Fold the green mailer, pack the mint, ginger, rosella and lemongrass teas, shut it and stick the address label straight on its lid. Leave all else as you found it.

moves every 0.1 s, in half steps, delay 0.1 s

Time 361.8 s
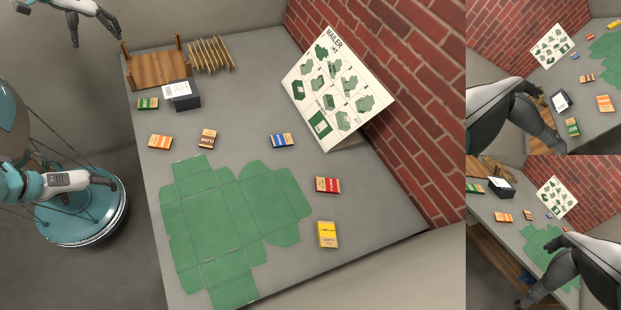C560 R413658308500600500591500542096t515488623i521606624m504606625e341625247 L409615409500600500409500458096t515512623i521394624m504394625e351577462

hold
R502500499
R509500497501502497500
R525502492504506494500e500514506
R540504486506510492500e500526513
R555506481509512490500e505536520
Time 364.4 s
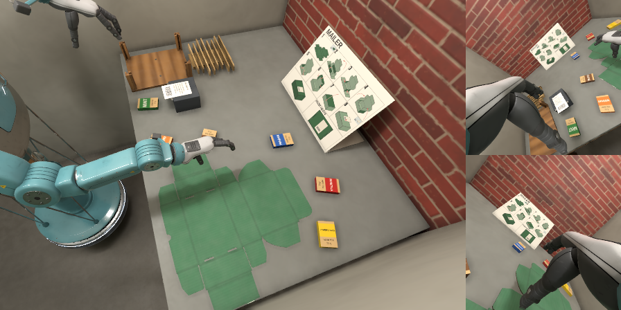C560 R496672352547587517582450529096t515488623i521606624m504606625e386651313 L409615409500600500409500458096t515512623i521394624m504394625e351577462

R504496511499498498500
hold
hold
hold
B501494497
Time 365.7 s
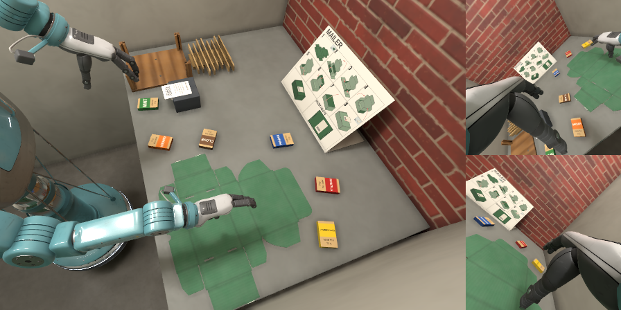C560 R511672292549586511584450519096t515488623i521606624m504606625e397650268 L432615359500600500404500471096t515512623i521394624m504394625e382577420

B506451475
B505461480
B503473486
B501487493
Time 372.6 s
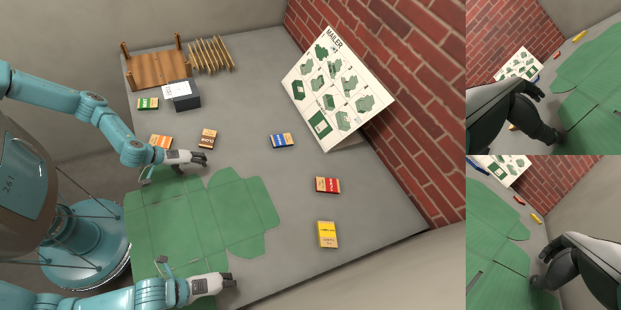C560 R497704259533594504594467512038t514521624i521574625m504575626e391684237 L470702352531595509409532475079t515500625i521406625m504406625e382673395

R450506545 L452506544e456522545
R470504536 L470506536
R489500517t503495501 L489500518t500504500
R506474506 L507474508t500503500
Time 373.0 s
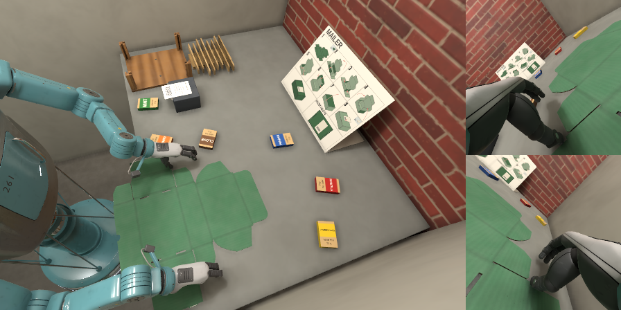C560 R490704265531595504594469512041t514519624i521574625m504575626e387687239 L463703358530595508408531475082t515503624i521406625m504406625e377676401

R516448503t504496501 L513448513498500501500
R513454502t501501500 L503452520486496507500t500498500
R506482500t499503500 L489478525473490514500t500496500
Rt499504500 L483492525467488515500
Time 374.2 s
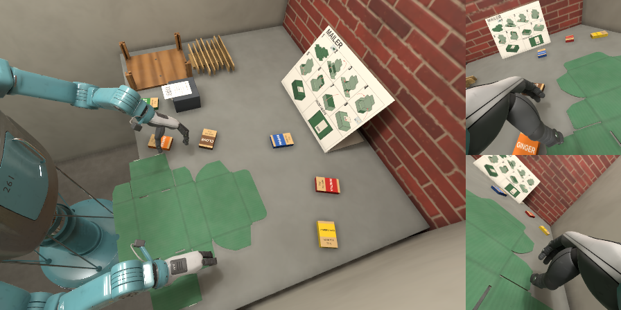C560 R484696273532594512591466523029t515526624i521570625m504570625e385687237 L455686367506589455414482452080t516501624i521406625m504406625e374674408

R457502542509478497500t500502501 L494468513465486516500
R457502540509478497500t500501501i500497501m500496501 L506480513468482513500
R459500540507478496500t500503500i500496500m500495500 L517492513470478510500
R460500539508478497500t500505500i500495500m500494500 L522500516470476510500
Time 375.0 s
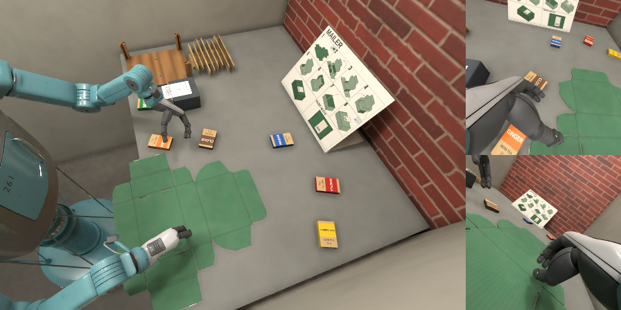C560 R467697291530590533578457545006t516538623i521559624m504559624e375688231 L461681371513561422436445446080t516501624i521406625m504406625e376674405

R465500540507478496500t499499501i500499501m500497501 L524500519470476510500
R465500540509478495500t499502500i500496500m500495500 L524500519469476508500
R466500541509478497500t500504500i500495500m500495500 L524500519471474508500
R467500541508478497500i500495500m500495500 L524500519471474508500e503500497
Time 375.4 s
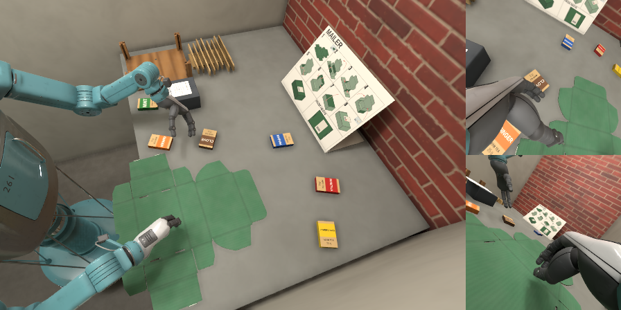C560 R460696300527587542569452554002t515537624i521556625m504554626e373687228 L467680375524544414450430450080t516501624i521406625m504406625e377675402

R467500541508478497500t500503500i500495500m500496500 L524502519471476508500e499496511
R467498541508478497500t500504500i500496500 L522502522472476510500e501496510
R467498541509480495500i500497500 L522502522470474510500e502498499
R467498541509480495500t500502499i500497499m500499499 L522502522469474508500e501500497
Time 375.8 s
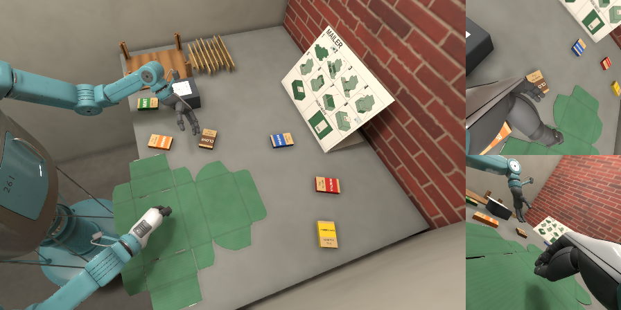C560 R453696309522583550559447561000t515541624i521552626m504550626e374686227 L472679379538527412464417459080t516501624i521406625m504406625e377674403

R469500538508480497500t501512496i499490497m500496498 L522502520473476507500e498496507
R481500524504486499500t501514494i499489495m500495497 L513502513483486506500e498496511
Rt501506498i499495498m500499499
R498500501t501502499i500497499m500501500
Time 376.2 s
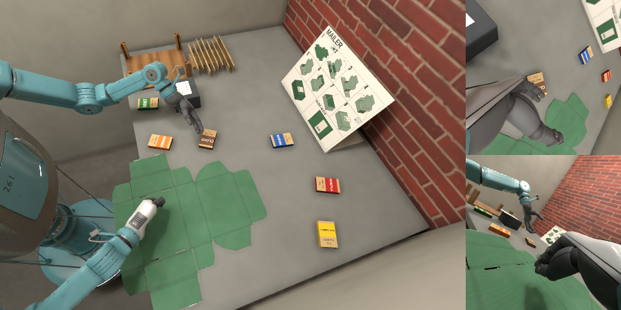C560 R448696314518581555552444565000t514542624i521550625m504549624e375686227 L475679382546517413471410467080t516501624i521406625m504406625e377673405

Ri500498499
Rt501502499
Rm500499500
B499501499
B491501489
R500500500 B477503472
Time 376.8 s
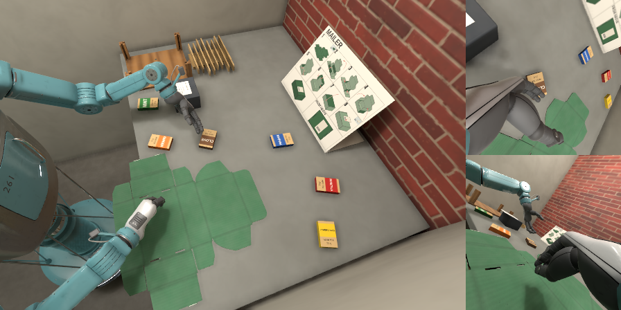C560 R448696314519581555552444565000t515541623i522551625m504549625e372686226 L475680382546518413471410467080t516501624i521406625m504406625e377673404

B466504460
B465504459
B476503472
hold
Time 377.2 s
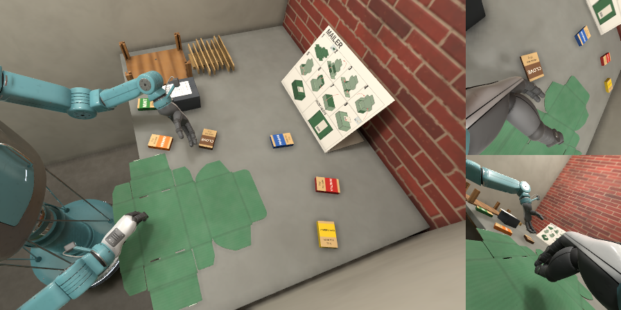C560 R433696299525581553559444559000t515541624i522551625m504549625e349686220 L468679363536518408467410470080t516501624i521406625m504406625e373673396

hold
hold
hold
hold
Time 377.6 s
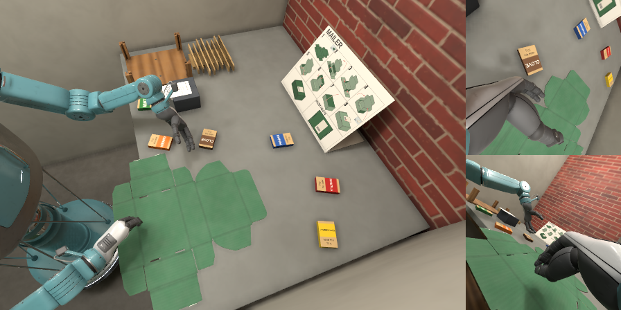C560 R433696299525581552559444558000t515541624i522551625m504549625e349686220 L468679363535518408467410470080t516501624i521406625m504406625e373673397

hold
R500528500 L500508500
R499552498 L497514499
R499552498 L497518499498498501500
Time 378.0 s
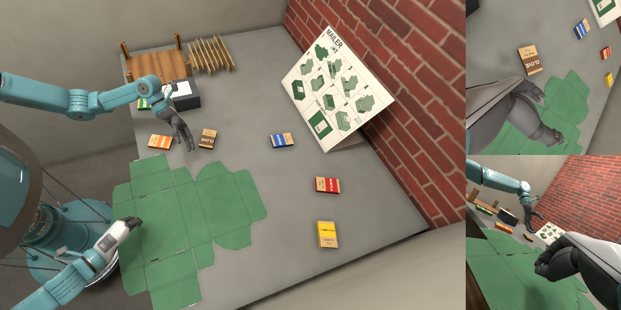C560 R433700299525581552559444558000t515541624i522551625m504549625e348686220 L468680363536518408467410470080t516501624i521406625m504406625e373674397

R499534498502500499500 L498518501
R499522498 L500512500
R499516498
R500514500t500502500
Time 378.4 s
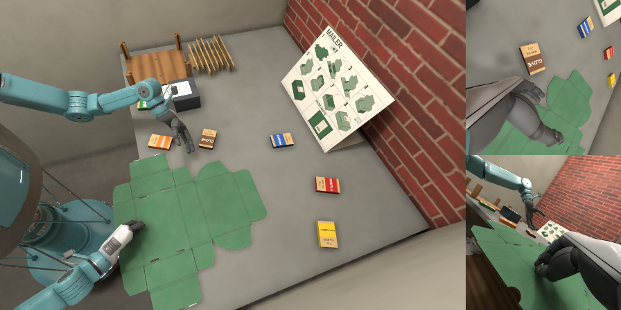C560 R433706298525581553559444558000t515542623i522551625m504549625e347686220 L468683363536517408468410471080t516501624i521406625m504406625e372675396

R500512500 L500500500
R500510500t501512496i499491497m500496498
R500510500t503522490i498485493m501493496
R500510500t504526487i497481491m501491495
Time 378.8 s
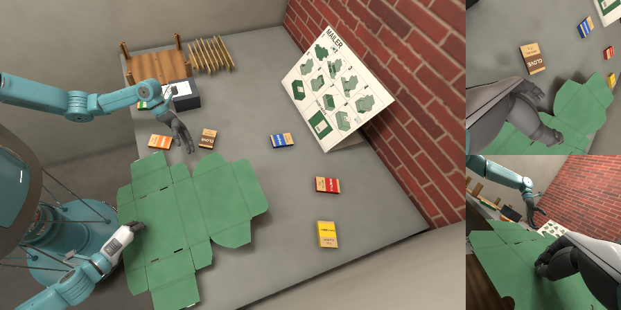C560 R433708298525581553559444558000t514543623i522550625m504549625e347686220 L468683362536517408468410471080t516501624i521406625m504406625e372675396

R500510500t504524488
R498512501
R498510501 L501500497
R501506502 L509500476
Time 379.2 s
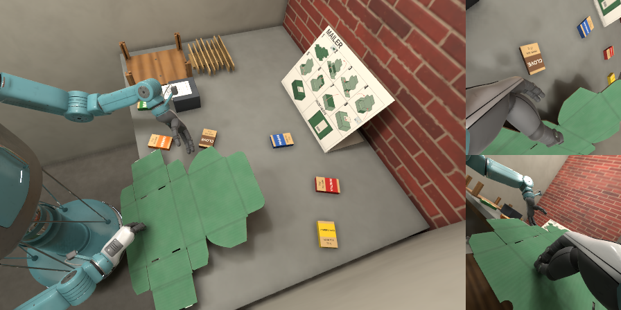C560 R433710298525581553559444558000t514546622i522549625m504549624e347686220 L468683362536517408468410471080t516501624i521406625m504406625e372675396

R501502502t503515493i498488494m500495497 L517500452e516492484
Rt502507497i499493497m500498499 L523498437e519486494
Rt501499500i499499500m499501501 L523500437e521482499
Rt500497500i498501500m499502501 L522500440e521482493
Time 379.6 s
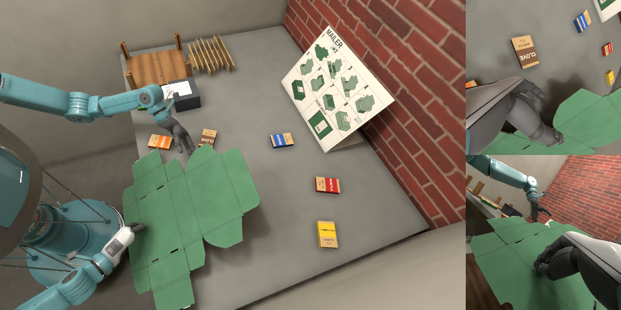C560 R433710298525581553559444558000t514545622i523549625m504549624e347686220 L471683352536517408468410471080t516501624i521406625m504406625e376672394

L520500440e522482490
L515496446501496496500e515486495
R505500502 L510494454502492493500e504496499
R519490512503500497500i501501500m500501501 L497488465504486486500e487514500
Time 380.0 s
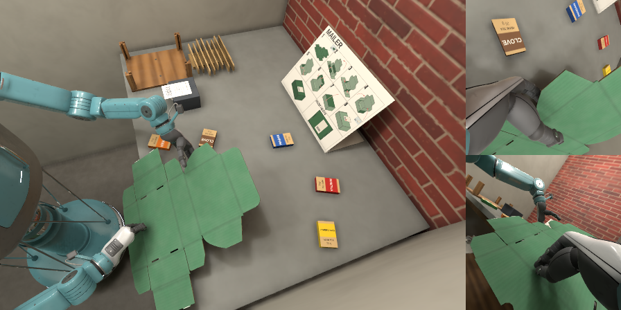C560 R432710298525581553559444558000t513541623i521548625m503549624e347686220 L475683341538517409467411470080t516501624i521406625m504406625e379670393

R534482524505500496500i501502500 L488484477504484482500
R543478532506500494500t501501499 L488488489504488486500
R543478534506500494500
R545478533508500493500
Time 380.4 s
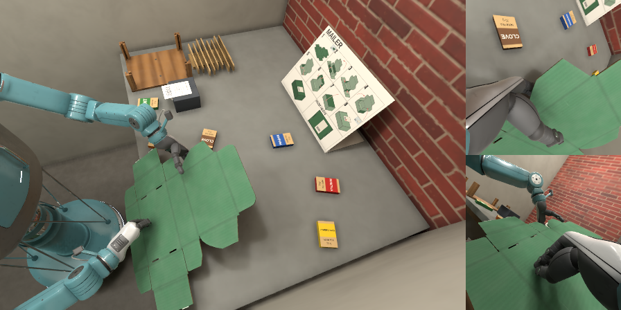C560 R439706303528578556557440556000t514539623i522548625m504545622e354687225 L473680337548515413461415464080t516501624i521406625m504406625e375673393

R547482532506500494500 L502502499499502498500t500497500i500503500m500502500
R531500521 L495500498503504490500t500494501i500505501m500501500
R516516509501500497500 L490502497508506480500t500490501i500507501m500503500
R507528502t501507498i500500499m500504502 L489502498511508475500t500484501i500511501m500504500
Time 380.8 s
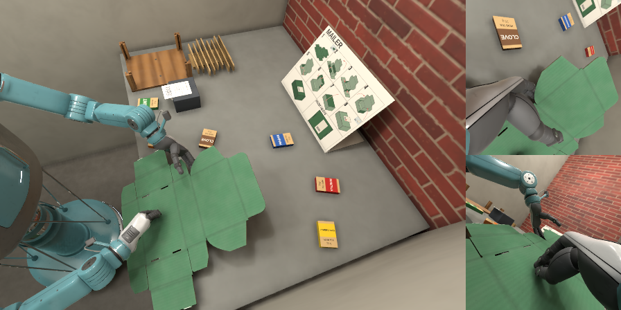C560 R446703308530575559555436554000t514539623i522547625m504545622e359688229 L473680336547514413457418463075t516497624i521407625m504407625e373675393

R507534502t502517494i499492496m500500501 L490502497511508475500t500485500i500512501m500505500
R505542502t504526489i498486492m500497499 L488502496511510475500t501481498i499516500m500507499
R504544501m500496499 L488500496511510475500t501488499i499512500m500505500
R502538499t504522490i498487493m501494500 L492500496507508485500t499512500i500499499m500503500
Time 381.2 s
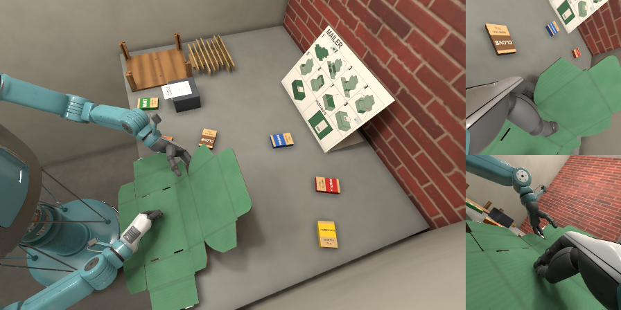C560 R446705308532574559554435553000t513544622i521548625m504547621e359688230 L469680336544513411440430461047t516477624i521417626m504412625e368678396

R502528499t504516494i500487494m501495500 Li501494499
R500526500498498505500t504511496i502489496m501496501 L501502497500500500500i501493499
R501528502t503507499i503491497m500497501 Li501496500
Rt503502500i502495498m501499502
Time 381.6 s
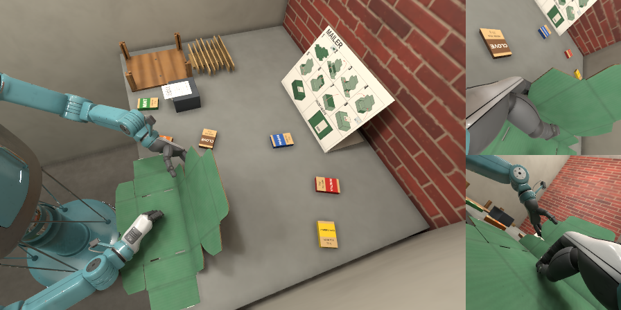C560 R447706308532574559554435553000t513545622i521551626m504548622e359688230 L469680336542513410436434461063t515491625i521413625m504412625e368678396

R501528502t502502500 L497502497504504494500t500497500i500503501m500501500
L485502493509512484500t501490499i499509500m500503500
L473500490514516474500t501483499i499513500m500506500
L470500487516518471500t501477496i499516498m500509499
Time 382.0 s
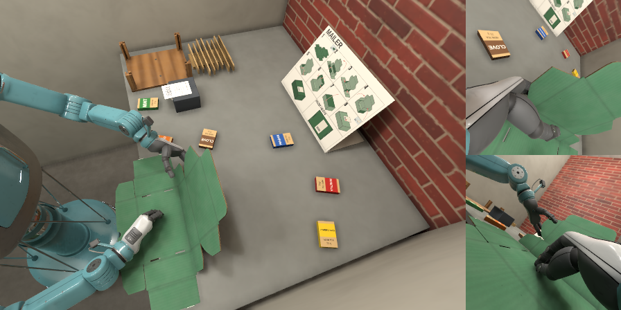C560 R447706308532574559554435553000t515545623i522552626m505548623e359688230 L466680335539513409429441461056t515486624i521417625m505412625e365679399

L466502486517520471500t499506500i500499500m499504500
L462504488517520471500t499513501m499502500e478498533
L458506487518520473500i501492501e476496536
L458510487518520473500i500497500e478496533
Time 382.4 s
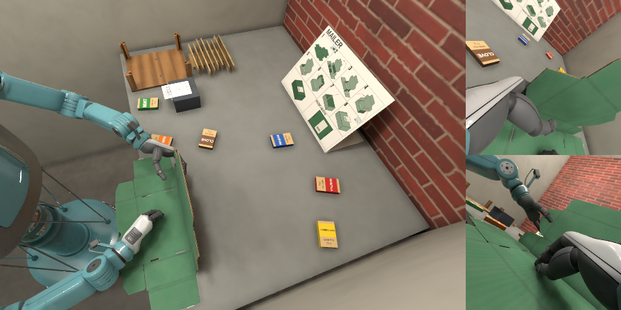C560 R447706308532574559554435553000t515545623i522552626m505548623e359688230 L458680332530517406413463466053t515485624i521419625m504416625e360679405

L458514487516518473500i500499500m500503500e476498529
L456518488516516473500i500501500
L456522488518514473500m500504500
L456528488519512470500
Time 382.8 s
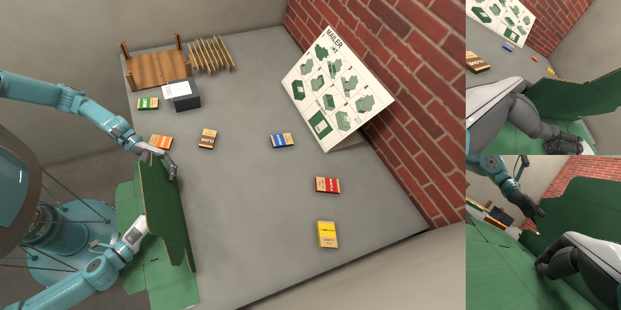C560 R447706308532574559554435553000t515545623i522552626m505548623e359688230 L448683330523524406405486474057t515489624i521417625m504416625e354679410

L458530487517510471500m499504500
L463530490514508474500
L471530491512506479500
L476530491509504484500
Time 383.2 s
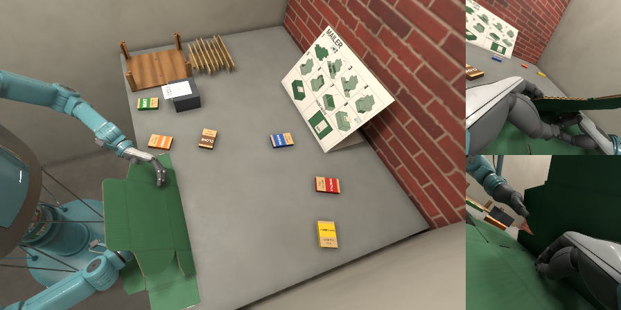C560 R447706308532574559554435553000t515545623i522552626m505548623e359688230 L439689327522531408403509480057t515489624i521418626m504417626e347682411

L483526493506504492500m500505499
L492520494
L508504497497500510500m499512499
L527482504489496525500m498514499
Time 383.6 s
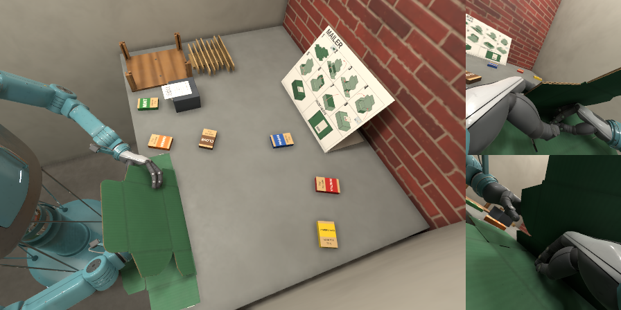C560 R447706308532574559554434553000t515546622i522552626m505548623e359688230 L436691327523532408403517482060t515489624i521417626m505410626e346683411

L544468510484494533500m498514499
L551466514482492534500m499510498
L551470514481490532500
L551476514481488532500m500502499
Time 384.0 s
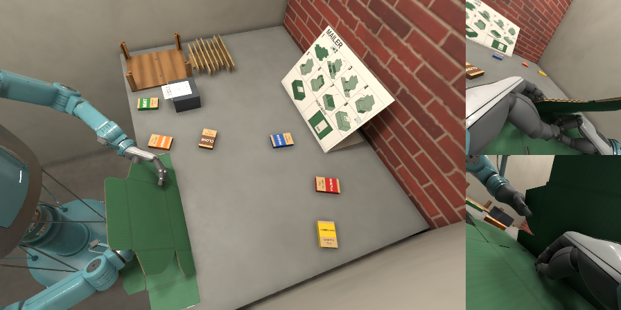C560 R447706308532574559554434553000t515546623i522552626m505548623e359688230 L444685328521527406403495477053t515489624i521417626m503424624e354680410

L549482515483486531500m501500500
L549488513483484529500m501499501
L545494514482482527500m500497501
L544496517484482527500m500497501e522498478
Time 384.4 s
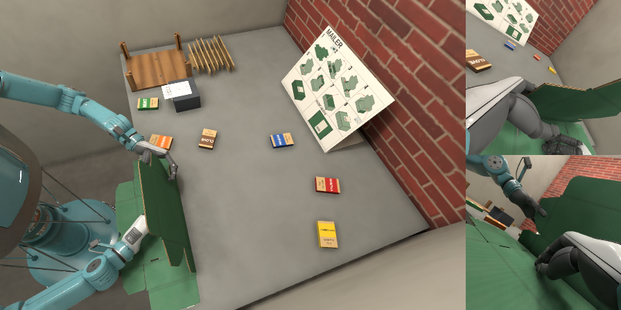C560 R447706308532574559554435553000t515545623i522552626m505548623e359688230 L454681331526520405409471469054t515489624i521417626m504423625e359679406

L540500524484482529500m500497500e520494485
L536502532484482529500m500497500e518494490
L529504541486482526500e510496499
L518504553489484523500
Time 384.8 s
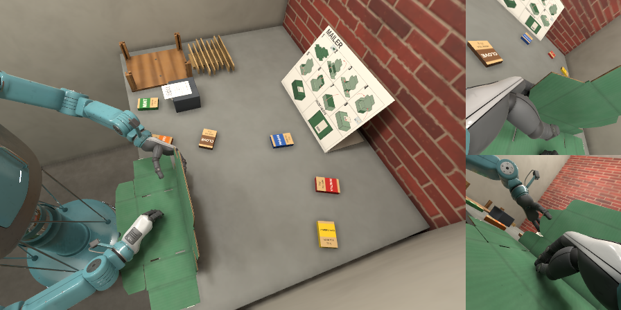C560 R447706308532574559554435553000t515545623i522552626m505548623e359688230 L462680337534515407422450463056t515489624i521417626m504419625e363678404

L503504569493490515500
L483504586
L477504575
L488502540
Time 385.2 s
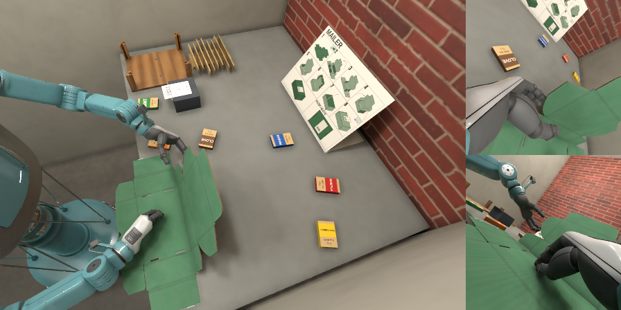C560 R447706308532574559554435553000t515545623i522552626m505548623e359688230 L461680352539514409429441461056t515489624i521417626m504418625e358676413

hold
hold
L504502501
Re494506515
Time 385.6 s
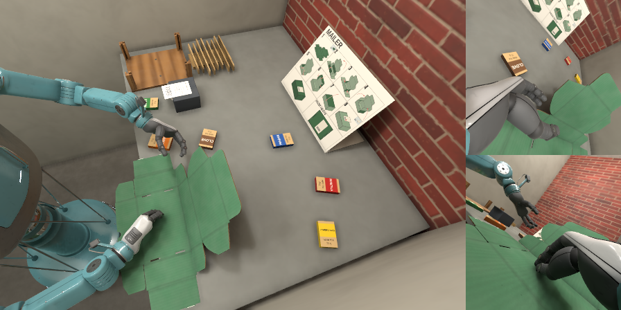C560 R447706308532574559554435553000t515545623i522552626m505548623e359688230 L460680355539514409429442461056t515489624i521417626m504418625e357676414

Re487514530
Re480520547
Re477522556
Re479518556
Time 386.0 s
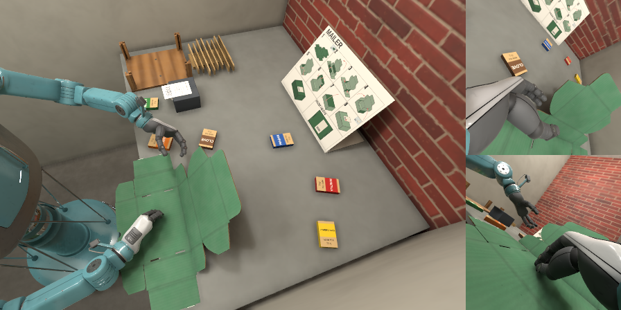C560 R447706308532574559554435553000t515545623i522552626m505548623e356691237 L460680355539514409429442461056t515489624i521417626m504418625e357676414

hold
hold
hold
L504514499510508499500
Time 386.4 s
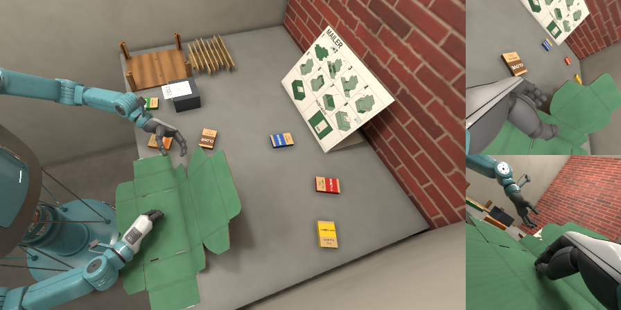C560 R447706308532574559554435553000t515545623i522552626m505548623e354692241 L460680355539514409429442461056t515489624i521417626m504418625e357676414

L504524499521518495500
L504528501527524493500
L503528501529524492500
L502528499527524493500
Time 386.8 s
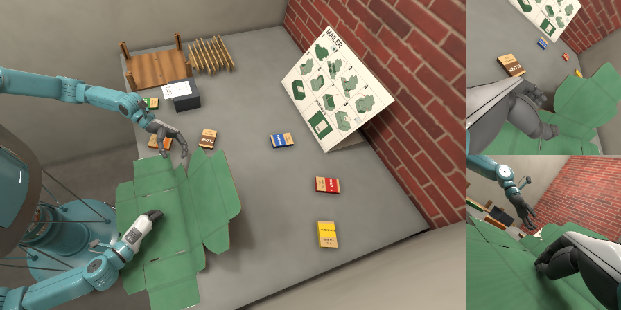C560 R447706308532574559554435553000t515545623i522552626m505548623e354692241 L460685354528526408422450463056t515489624i521417626m504418625e360672416

L499528498527526493500
L500530500527526493500
L500530500527524493500
L500532500527524493500
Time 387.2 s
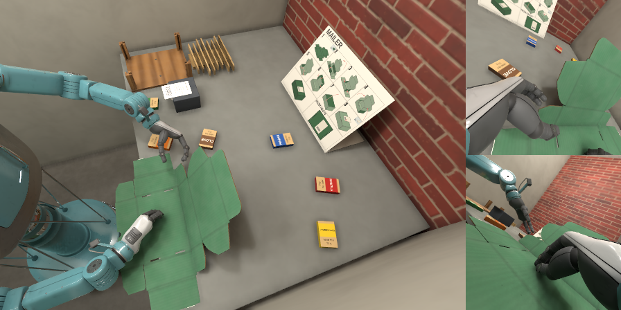C560 R447706308532574559554435553000t515545623i522552626m505548623e354692241 L458691354513543411413462469056t515489624i521417626m504418625e364669417

L498532501529524492500
L499528496530524496500
L502520489529522498500
L506514481530520500500
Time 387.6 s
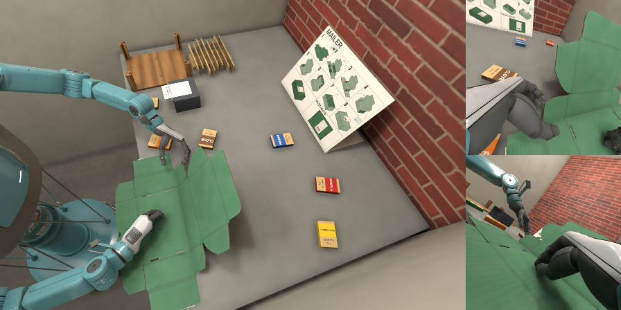C560 R447706308532574559554435553000t515545623i522552626m505548623e354692241 L457697354501561420407472478056t515489624i521417626m504418625e368666416

L507510477532520502500
L509508476533518504500
L504506475532516502500
L485500475525512492500e511488501
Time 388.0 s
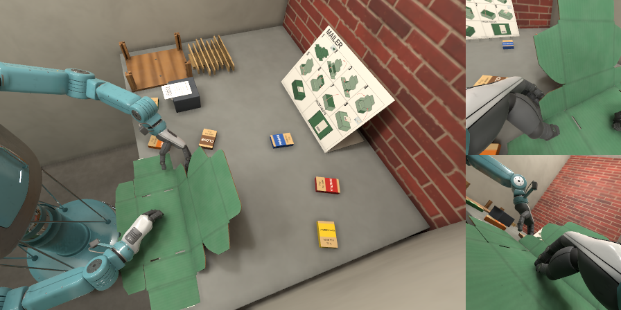C560 R447706308532574559554435553000t515545623i522552626m505548623e354692241 L458700350490577437404475485056t515489624i521417626m504418625e376662411

L460494476517508482500
L442492467509504471500
L441488451506502468500t500497500m500502500
L465484434503500478500t501495500i500504500m500501500
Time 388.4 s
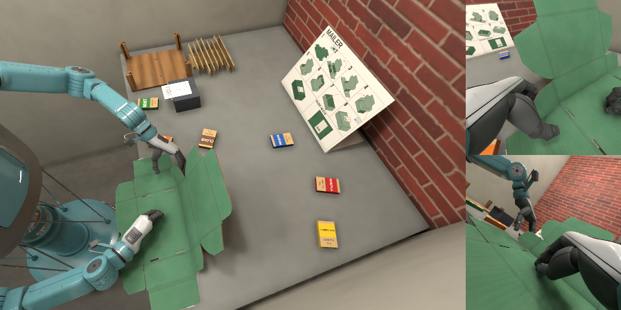C560 R447706308532574559554435553000t515545623i522552626m505548623e354692241 L449698344500585447401492487057t515489624i521416626m504418625e369665415

L500482426501500489500t501488499i500508500m500503500
L531490430t501480497i500514499m500506499
L548498450t501479496i500515498m500509499
L539502503t501482495i500514497m500510498
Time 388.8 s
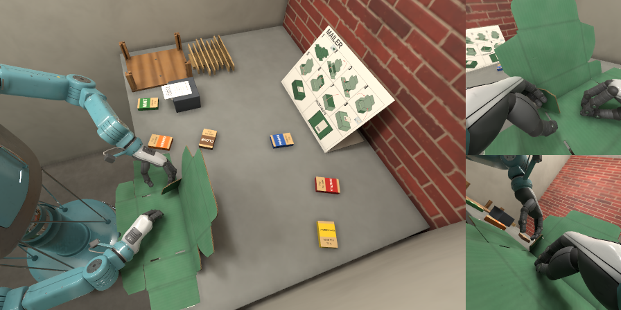C560 R447706308532574559554435553000t515545623i522552626m505548623e354692241 L450695330507585448401500487033t516473623i520427625m504423625e375668405

L521508556t500492498i500507498m500508499
L515516586499500503500t499513504i501494502m500501501e480482553
R499522503498500505500 L508524578498500507500t499514505i501494503m500499502
R496490499497506503500t501499500i499496498m500501501e487504506 L472512541498504505500t499508503m500498501
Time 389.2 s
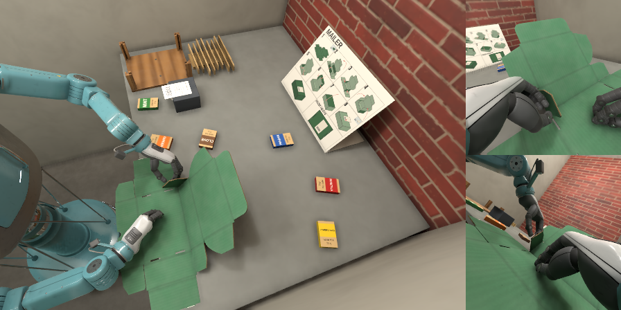C560 R447706308532574559554435553000t515545623i522552626m505548623e354692241 L454697341506585448401499487022t516469623i521433624m504430624e372665413

R487456494494514502500t500496501i499500499m499505502 L429496501497508499500i500501501m500502501
R469446483492522494500t500490501i500510501m500508500e451506493 L404484480499508496500t500498500i500501500m500501500
R450462471487528487500t501494501i500504500m500506501e425506490 L408482472499510496500t500493499i500505499m500502500
R441480463485524486500t501491501i500507500m500509501e416502482 L450494447499512498500t501484496i499510497m500505498
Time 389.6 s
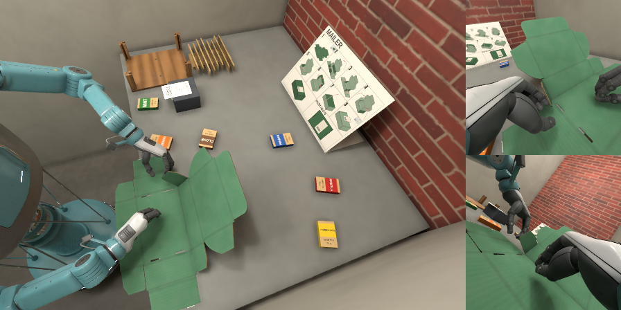C560 R443699305539577551559437550001t515539624i522557626m504554625e344693240 L440696341504584446400499492026t515472624i521432626m504431625e364667420

R440486459488516489500t500497501i499501500m500504501e423496472 L499508424500514500500t501483495i499511497m500506498
R435500446492498494500t500492500i500507500m500508500 L539516417500514500500t500503501i500499501m500501500
R429512435494480500500t500498500i500502500m500502500 L559522427500512500500t499506503i501499502m500502501
R424524437497470503500t500493500i500507500m500507500 L568534445498508501500i501499502m500502502
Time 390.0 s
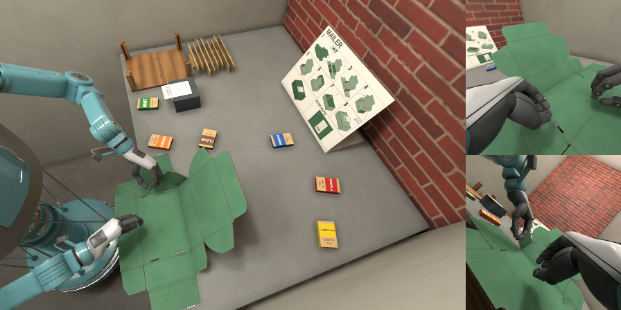C560 R429697295547577542558437552014t515532624i521562626m504562625e331689225 L441697327499584446400500502010t516462622i521439624m504435624e372669408

R427532449499470503500t500498500i500502500m500502500 L567546460500504500500t500500501i500504500m500504500
R458518476t500493500i500507500m500507500 L542552481t500496500i500505500m500505500
R494500500t500489500i500510500m500510500 L517550494t500496500i500505500m500505500e502506482
R506492511t500486500i500514500m500514500 L501538502t500496500i500505500m500503501
